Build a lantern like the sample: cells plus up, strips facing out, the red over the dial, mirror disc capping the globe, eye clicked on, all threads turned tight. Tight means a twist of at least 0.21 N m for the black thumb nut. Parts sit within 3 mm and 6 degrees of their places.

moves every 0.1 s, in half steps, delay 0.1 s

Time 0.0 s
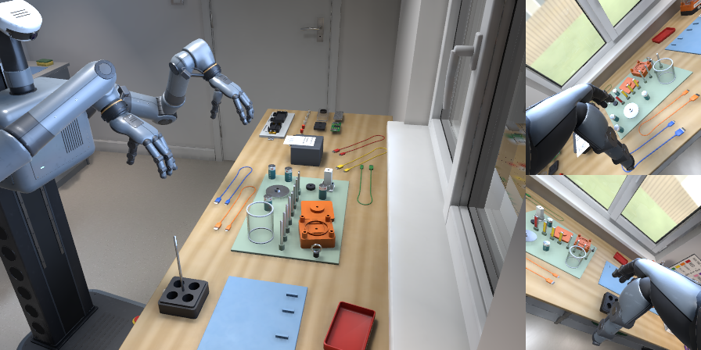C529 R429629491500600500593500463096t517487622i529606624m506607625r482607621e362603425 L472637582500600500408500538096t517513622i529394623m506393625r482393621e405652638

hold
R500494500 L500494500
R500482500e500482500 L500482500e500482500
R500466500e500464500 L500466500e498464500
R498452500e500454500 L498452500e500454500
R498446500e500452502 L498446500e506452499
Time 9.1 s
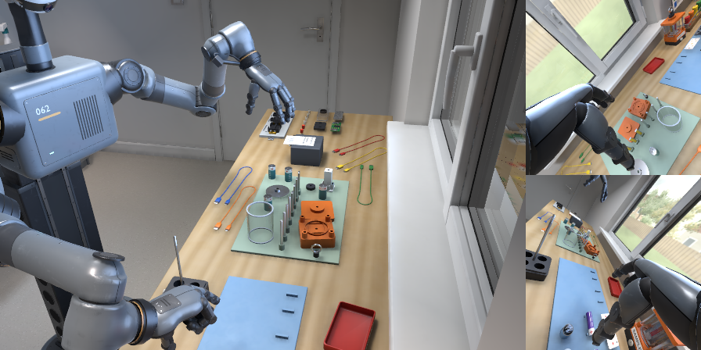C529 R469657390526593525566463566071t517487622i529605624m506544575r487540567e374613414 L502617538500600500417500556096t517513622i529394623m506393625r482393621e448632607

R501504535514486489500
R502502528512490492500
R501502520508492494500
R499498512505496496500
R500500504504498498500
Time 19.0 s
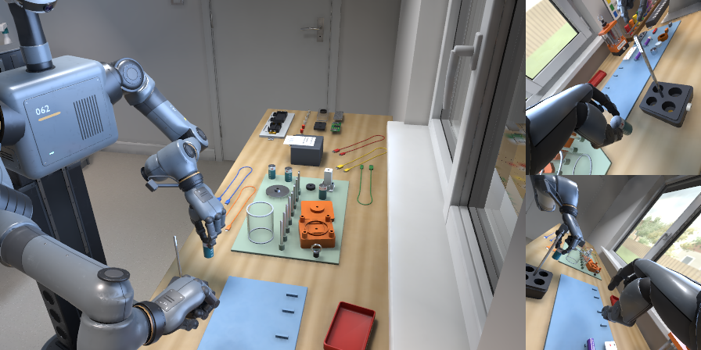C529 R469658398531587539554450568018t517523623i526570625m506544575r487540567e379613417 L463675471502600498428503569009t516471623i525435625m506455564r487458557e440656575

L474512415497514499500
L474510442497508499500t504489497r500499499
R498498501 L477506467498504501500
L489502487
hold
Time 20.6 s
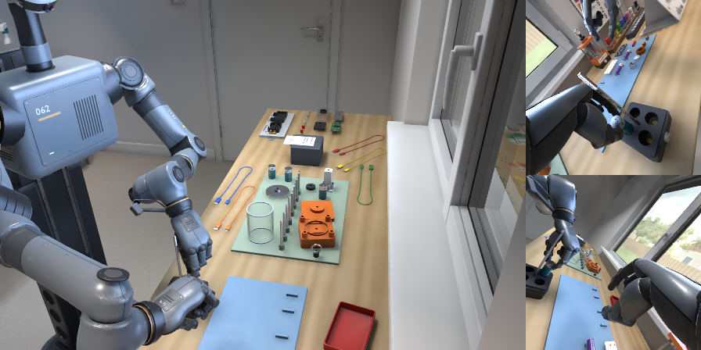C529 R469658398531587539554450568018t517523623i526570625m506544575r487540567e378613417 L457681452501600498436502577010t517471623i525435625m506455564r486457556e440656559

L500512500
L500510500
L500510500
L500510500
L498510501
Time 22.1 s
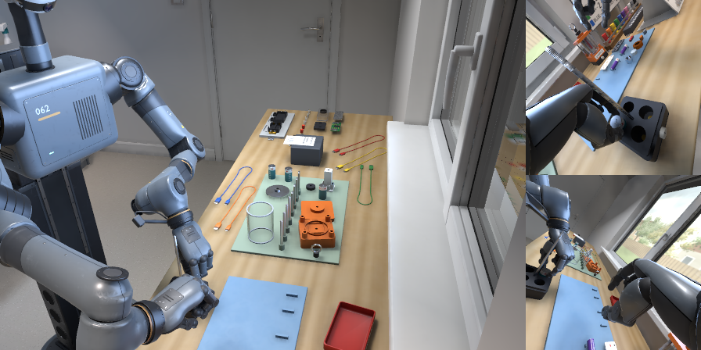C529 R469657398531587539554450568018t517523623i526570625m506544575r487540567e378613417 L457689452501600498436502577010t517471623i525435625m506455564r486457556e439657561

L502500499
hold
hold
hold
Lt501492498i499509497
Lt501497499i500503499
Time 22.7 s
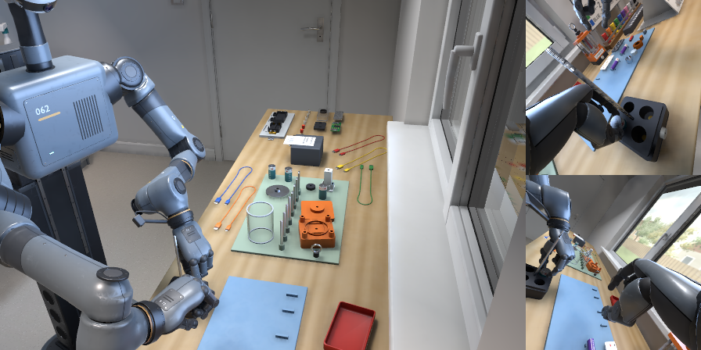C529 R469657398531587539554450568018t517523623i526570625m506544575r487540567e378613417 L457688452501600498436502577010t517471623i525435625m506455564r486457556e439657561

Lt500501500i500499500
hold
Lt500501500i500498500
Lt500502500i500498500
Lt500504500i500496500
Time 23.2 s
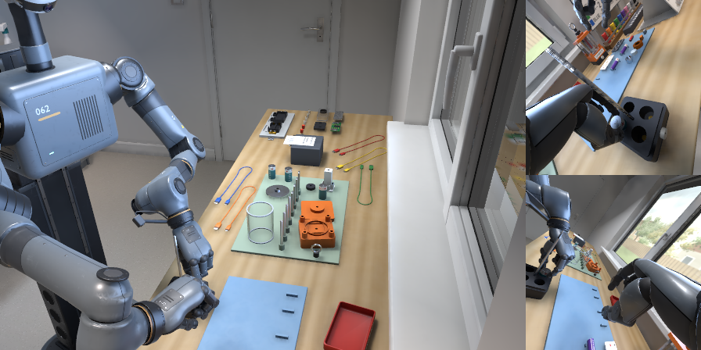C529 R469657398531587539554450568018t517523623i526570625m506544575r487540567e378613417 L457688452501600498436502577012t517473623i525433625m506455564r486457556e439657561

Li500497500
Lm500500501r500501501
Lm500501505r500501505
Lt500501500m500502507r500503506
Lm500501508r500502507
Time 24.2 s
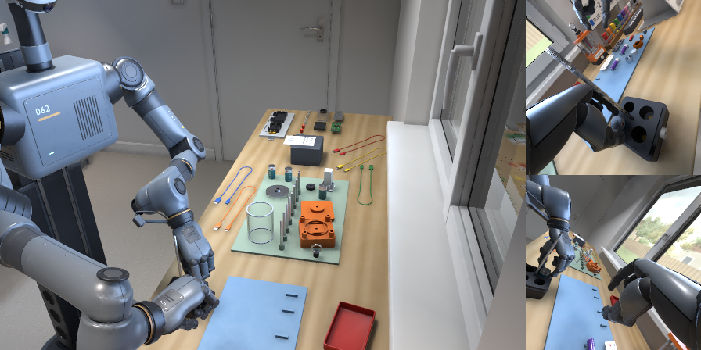C529 R469657398531587539554450568018t517523623i526570625m506544575r487540567e378613417 L457688452501600498436502577018t517477623i526430625m506456574r487460566e439657561

L502470504
L520458515
L543454533502498499500
L563454552503494496500
L572460565502492495500
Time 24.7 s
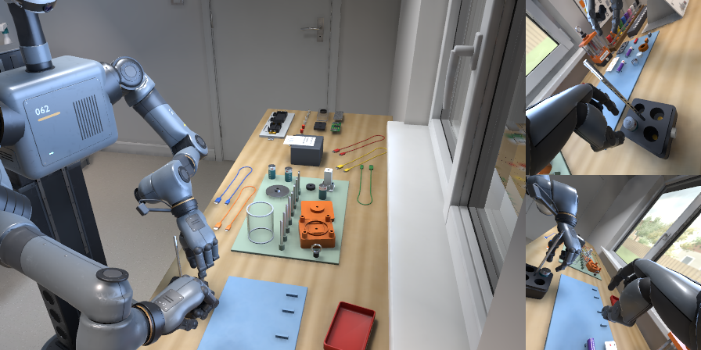C529 R469658398531587539554450568018t517523623i526570625m506544575r487540567e378613417 L461681455501600499436502576018t517477623i526430625m506456575r487460567e441656563

L575466572504490494500
L575472577505488493500e517480554
L573478578505486493500e515480555
L574484580505484493500
L572488580506484490500
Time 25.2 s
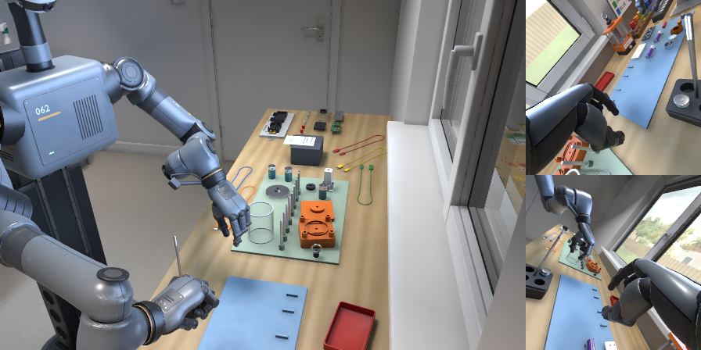C529 R469657398531587539554450568018t517523623i526570625m506544575r487540567e379613417 L481672475507600502428504570018t517477623i526430625m506456575r487460567e446651577

L571488583506482490500
L569492582507482492500
L570496584509482491500
L570498584508480489500
L568498585508480489500e500478542
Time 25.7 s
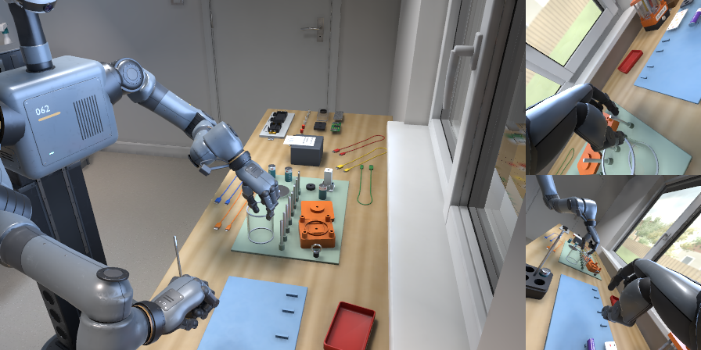C529 R469657398531587539554450568018t517523623i526570625m506544575r487540567e378613417 L501669497514599510418506558018t517477623i526430625m506456575r487460567e446647590

L568500585509480491500e501476539
L569502587511480490500
L569506587511480490500
L569506587512478492500
L566508586512478492500
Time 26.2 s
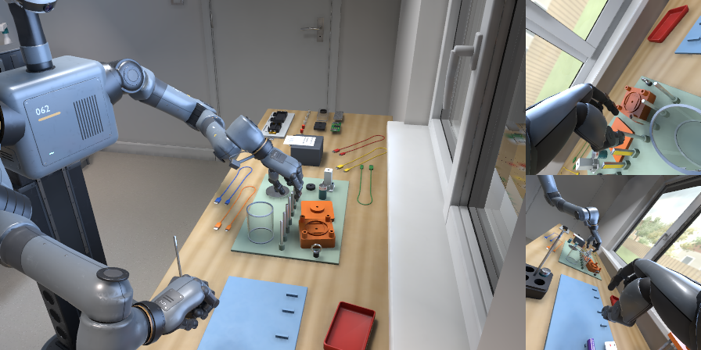C529 R469657398531587539554450568018t517523623i526570625m506544575r487540567e378613417 L519669521520596521410509542018t517477623i526430625m506456575r487460567e445642600

L564510587512478492500
L566512586512478492500e504484513
L566516586512478492500e506484508
L562520581512480492500e507490501
L557524577513480494500e507494497
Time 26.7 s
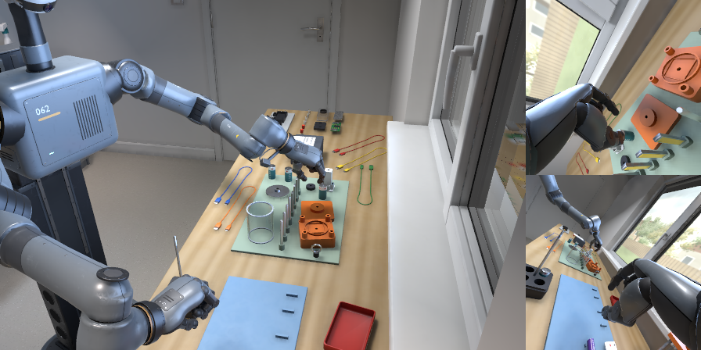C529 R469657398531587539554450568018t517523623i526570625m506544575r487540567e378613417 L539673547519591536403512522018t517477623i526430625m506456575r487460567e446638603

L542524555511486495500
L525520532507492497500
L509512514
hold
hold
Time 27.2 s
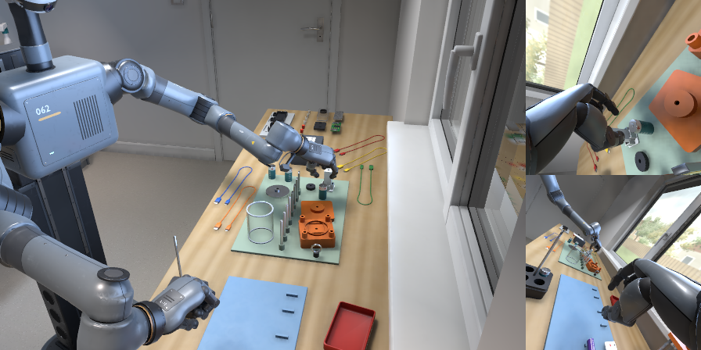C529 R469658398531587539554450568018t517523623i526570625m506544575r487540567e378613417 L547678558518588544402513514018t517477623i526430625m506456575r487460567e447638602

L500500500
hold
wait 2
L499510498
L496522497497498499500
L496534497
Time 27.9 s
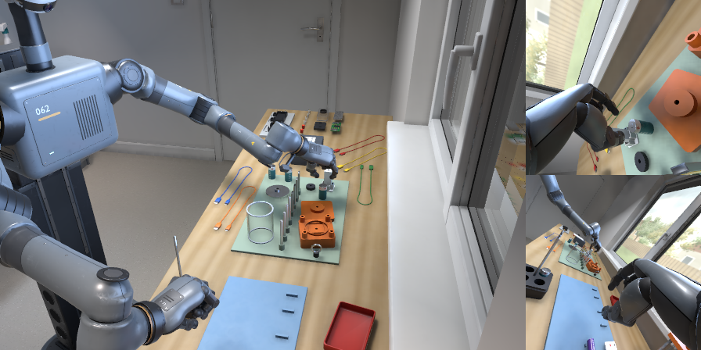C529 R469657398531587539554450568018t517523623i526570625m506544575r487540567e378613417 L547678558518588544402514514018t517477623i526430625m506456575r487460567e447638602

L499536498
L499534498
L500526500
hold
L498504501
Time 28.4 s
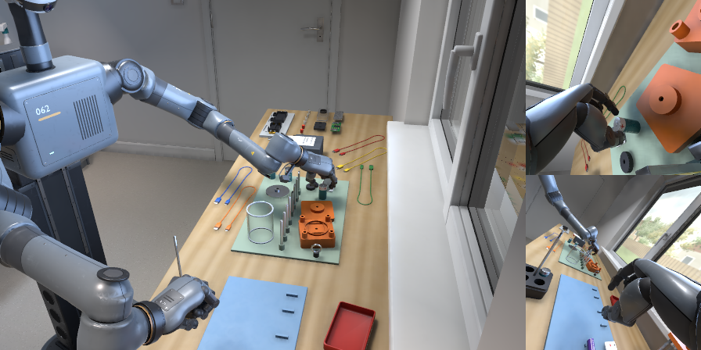C529 R469658398531587539554450568018t517523623i526570625m506544575r487540567e378613417 L547687557518588543402514513018t517477623i526430625m506456575r487460567e446641600

hold
Lt500495500i499505500
L500500500t500490500i499511500
Lt500498500i500502500
Lt501494499i500505498m500500498r500500498
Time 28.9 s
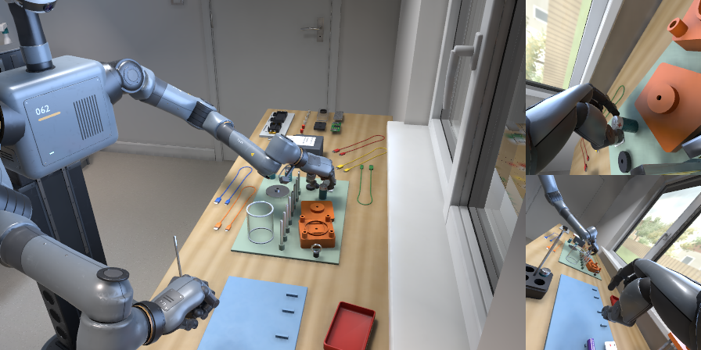C529 R469657398531587539554450568018t517523623i526570625m506544575r487540567e378613417 L546687557518588543402514513011t516473624i525435625m506456575r487460567e446641600

Lt501490497i499509496m500500497r500500497
Lt501489497i499510497
Li499510497m500500497r500500497
Lt502490498m500500497r500500497
Lm500500497
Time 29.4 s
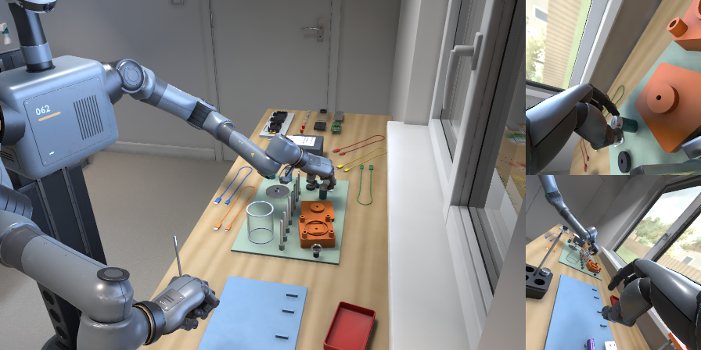C529 R469658398531587539554450568018t517523623i526570625m506544575r487540567e378613417 L546688557518588543402514513009t516471623i525435624m506456571r487460563e446641600

Lm500500497r500500497
hold
L500492500m500500497r500500497
L500478500
L495454498m500500497r500499498
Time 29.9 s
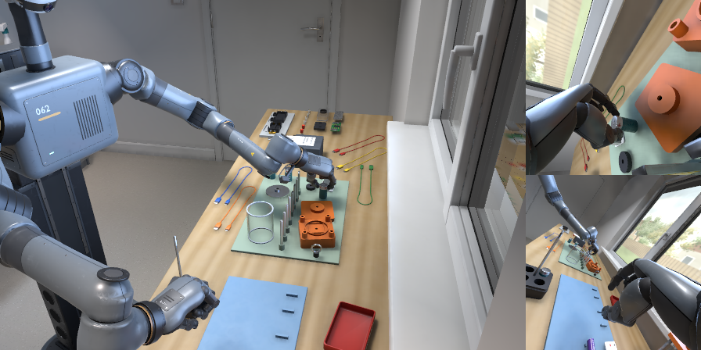C529 R469658398531587539554450568018t517523623i526570625m506544575r487540567e378613417 L547687557518588543402514513009t516471623i525435624m506456566r487460559e446641600

L488430493500502500500
L472416483500508500500e501476526
L450414471500512500500m500499499r500499499e498474532
L433420463500514500500
L423430455500516500500
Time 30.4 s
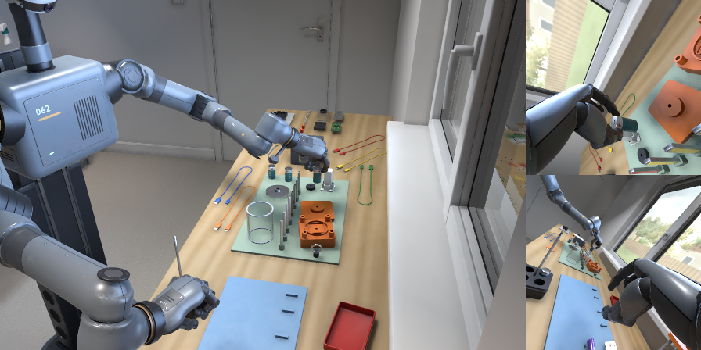C529 R469658398531587539554450568018t517523623i526570625m506544575r487540567e378613417 L539667553522588541403515519010t516471623i525435624m506456564r487458557e446636606

L417442447501518502500
L415452444501520502500
L413458440501520502500
L410464437501522502500e502498499
L409470435499522503500e505500493
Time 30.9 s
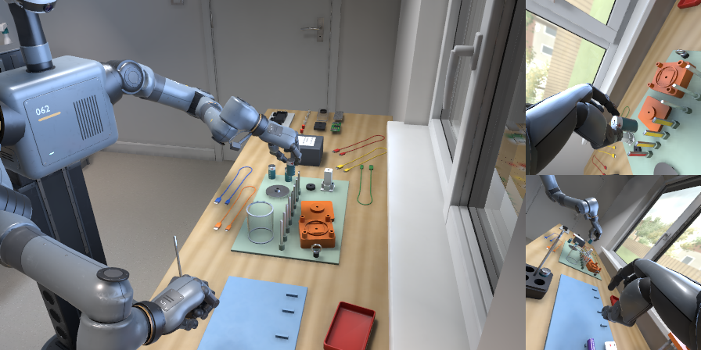C529 R469658398531587539554450568018t517523623i526570625m506544575r487540567e378613417 L514652536530588537409515539010t516471623i525435624m506455563r487458557e444635610

L410474433499522503500
L410478430501524502500
L412480429500524500500
L413484427498524501500t503490497r500499500
L414488424499524503500
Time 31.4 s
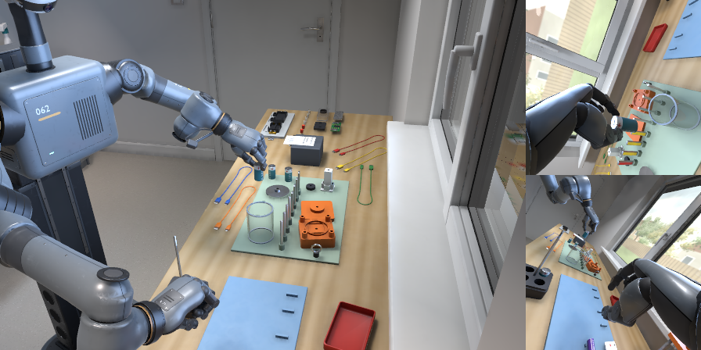C529 R469658398531587539554450568018t517523623i526570625m506544575r487540567e378613417 L493647520536588530418515555010t516471623i525435624m506455563r487458557e446637605

L416490423501524502500e526512443
L418492422500524500500
L420496421498526501500
L423500419499526503500
L425502419501526502500
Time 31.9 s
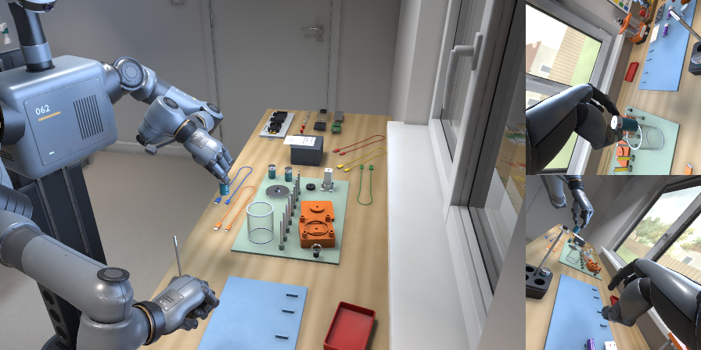C529 R469658398531587539554450568018t517523623i526570625m506544575r487540567e379613417 L471645498542588521433515573010t516471623i525435624m506455563r486457557e451641589

L428506415500526500500
L429510412498526501500e508506425
L432514411498528501500
L437518411498528501500
L438524410499528503500
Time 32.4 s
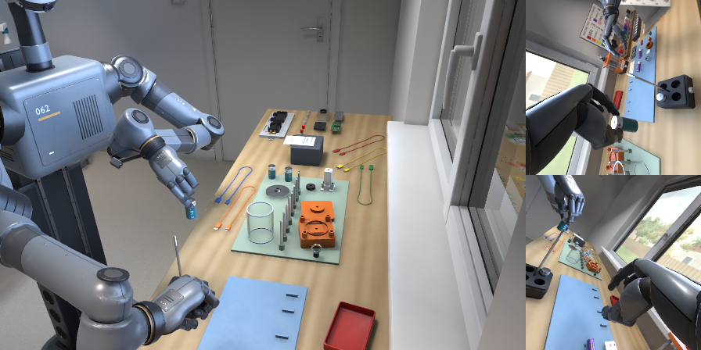C529 R469658398531587539554450568018t517523623i526570625m506544575r487540567e379613417 L452648474546588511453514587010t517471623i525435624m506455563r486457557e454644568

L445532409499528503500
L452540410498528501500
L463552414498528501500e494498461
L475568421498528501500e496498473
L495580440498524501500e496504495
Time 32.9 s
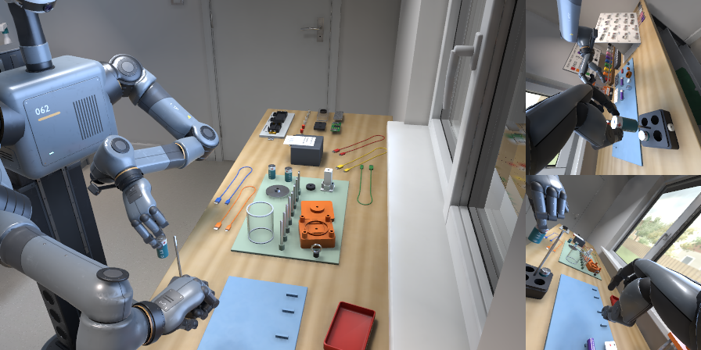C529 R469658398531587539554450568018t517523623i526570625m506544575r487540567e378613417 L439659450547588499476514596010t517471623i525435624m506455563r486457557e451645552

L517590465498518501500e498508519
L528580489499512503500
L527556505
L519532511
hold
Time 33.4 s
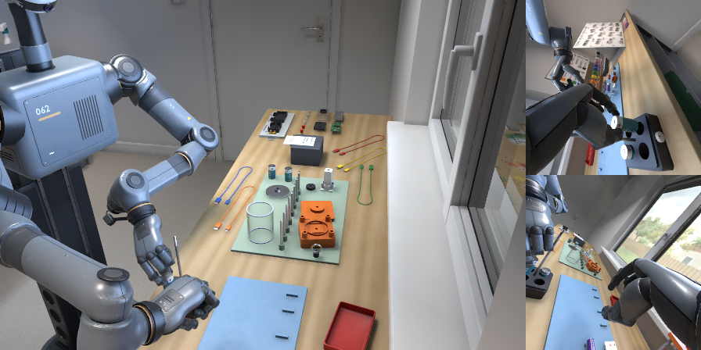C529 R469658398531587539554450568018t517523623i526570625m506544575r487540567e378613417 L444677444546588494487513598010t517471623i525435624m506455563r486457557e451646554

L503504501498500501500
hold
hold
L501498502
hold
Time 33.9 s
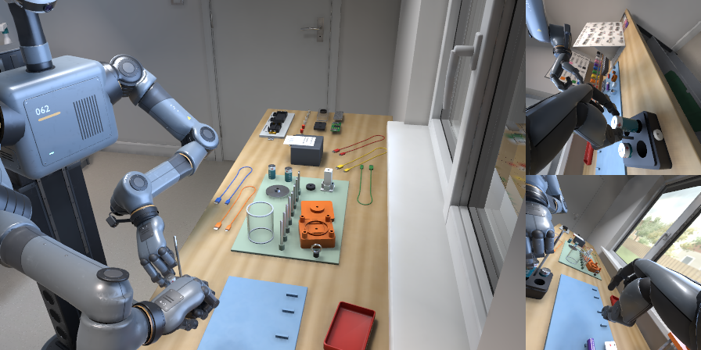C529 R469658398531587539554450568018t517523623i526570625m506544575r487540567e378613417 L444679444546589493487514598010t517471623i525435624m506455563r486457557e450646556

hold
hold
L497500499499500498500
L497500499500500496500
L497502499
L497506499
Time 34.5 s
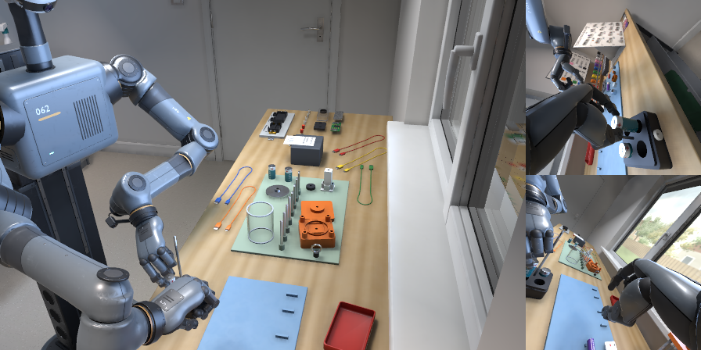C529 R469658398531587539554450568018t517523623i526570625m506544575r487540567e378613417 L444678444548588493488515598010t517471623i525435624m506455563r486457557e450646555

L500510500
L500510500
L500510500
L498510501
L498510501
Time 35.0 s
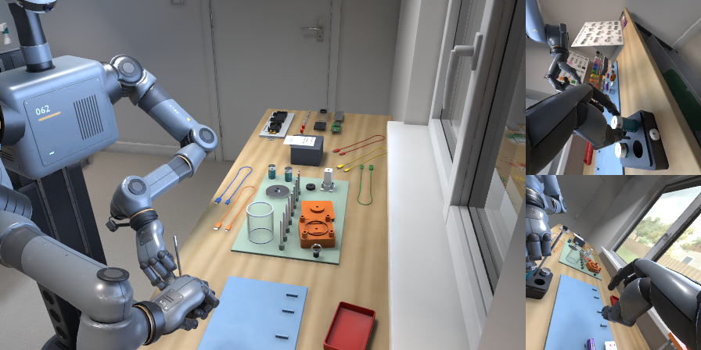C529 R469658398531587539554450568018t517523623i526570625m506544575r487540567e378613417 L444681444548588493487514598010t517471623i525435624m506455563r486457557e450647555

L500510500
L500512500
L500512500
L498512501
L498510501
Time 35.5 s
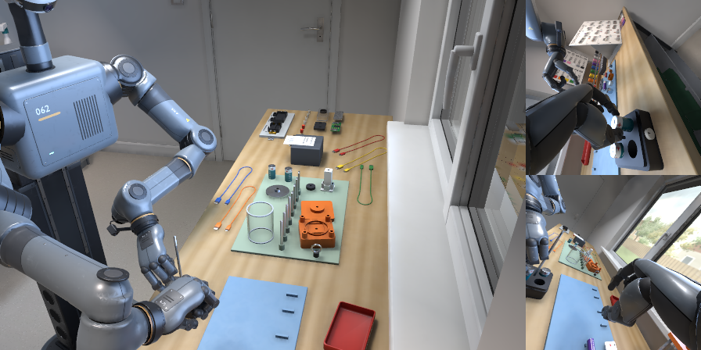C529 R469658398531587539554450568018t517523623i526570625m506544575r487540567e378613417 L444684444548588493487514598010t517471623i525435624m506455563r486457557e449648556

L498510501
L500510500
L500510500
L500510500
L500510500
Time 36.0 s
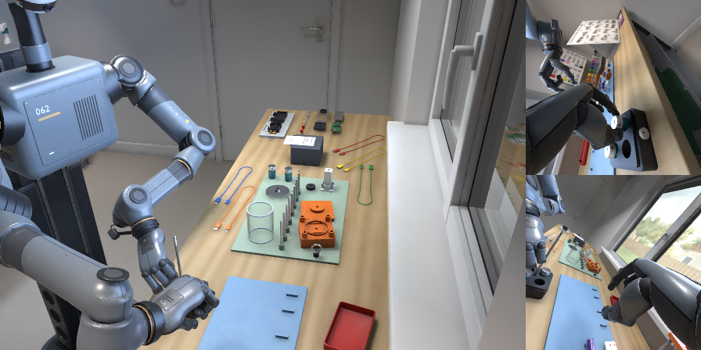C529 R469658398531587539554450568018t517523623i526570625m506544575r487540567e378613417 L444687444548588493488514598010t517471623i525435624m506455563r486457557e448649556

L501510502
L501508502
hold
L500498500
hold
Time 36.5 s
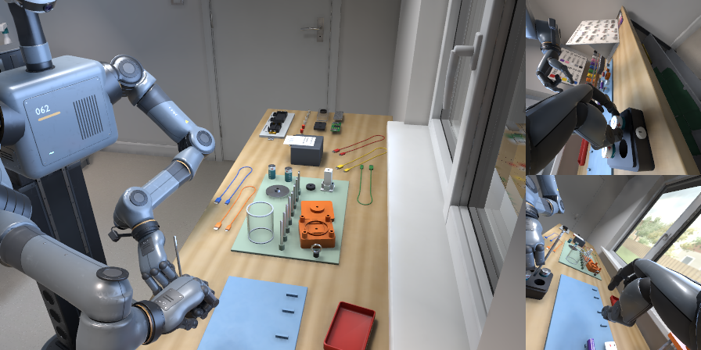C529 R469657398531587539554450568018t517523623i526570625m506544575r487540567e378613417 L444689444548588493488515598010t516471623i525435624m506455563r486457557e447649556

hold
hold
hold
L500500500
Lt501494499i499505499
Lt500499500i500501500
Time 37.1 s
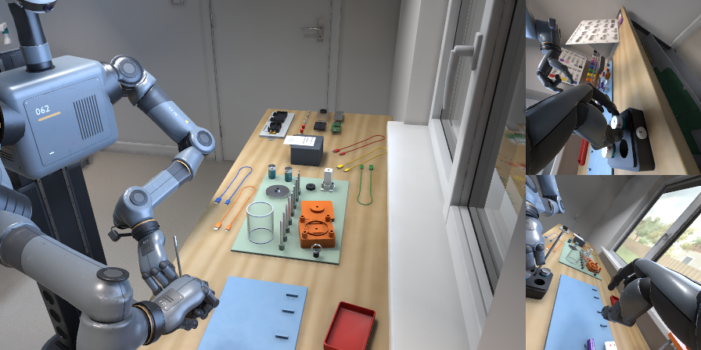C529 R469657398531587539554450568018t517523623i526570625m506544575r487540567e378613417 L444688444548588493488514598010t517472623i525435624m506455563r486457557e448649556

Lt500501500i500499500
Lt500501500i500499500
hold
hold
L500486500
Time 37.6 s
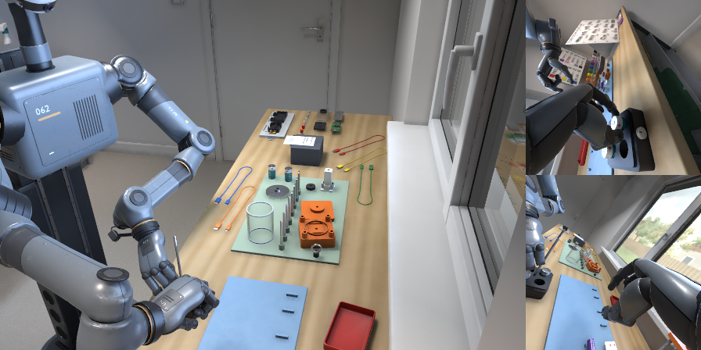C529 R469657398531587539554450568018t517523623i526570625m506544575r487540567e378613417 L444688444548588493488514598013t516473623i525434625m506455563r486457557e448649556

L496470502t500502500i500498500
L476464505501500502500
L454468516502500504500t500503500m500500502r500501501
L463476551501500506500t501502500i500498500m500501506r500501505
L486484589501500511500t501502500m500500506r500503507
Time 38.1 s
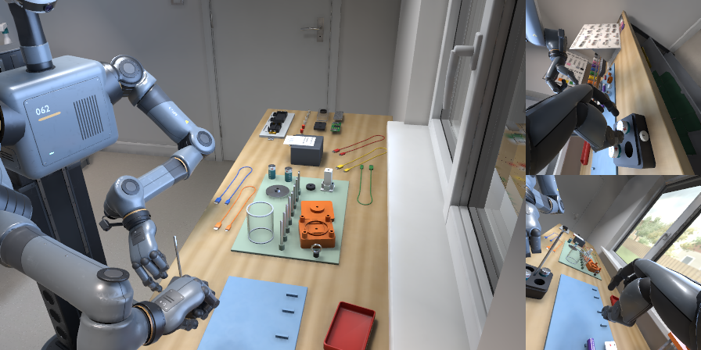C529 R469658398531586539554450567018t517523623i526570625m506544575r487540567e378613417 L437681448545589493488514598016t516476623i525431625m506456566r487458558e447650559

L509490609501500511500m500500506r500502507e516488606
L521492612501500511500m500500506r500501505e516474615
L530492608503498510500i500499500r500500503e511464619
L534494606503500510500e504450623
L540496605503500510500m500500501r500500501e498434625
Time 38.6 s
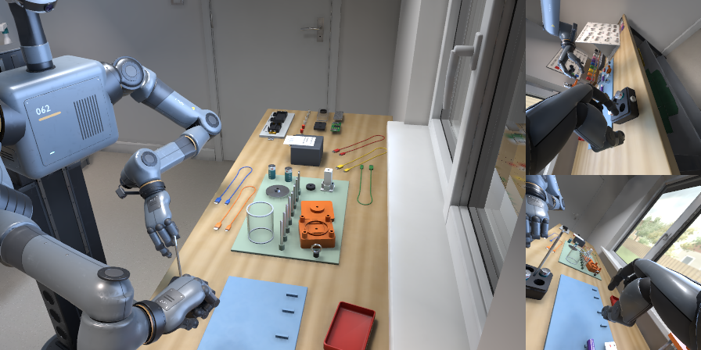C529 R469657398531587539554450568018t517523623i526570625m506544575r487540567e379613417 L441679474537593494486512598017t517477623i526430625m506456574r487460566e450645583

L541498598503498510500e495426614
L529498568502498508500
L515498535
L508500516501500502500
L509500514
